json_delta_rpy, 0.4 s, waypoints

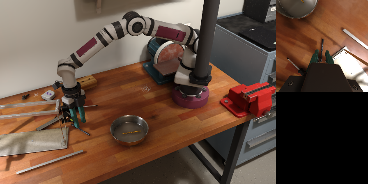R 380 355 48, -8 3 -100, 31 95 0, 24. Camera -95 1032 791, 26 -76 -60, -95 -32 -1

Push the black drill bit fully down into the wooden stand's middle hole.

{"arm": {"position": {"x": -1.9, "y": 0.3, "z": -34.2}, "rotation": {"roll": 0.0, "pitch": 0.0, "yaw": -0.4}}}
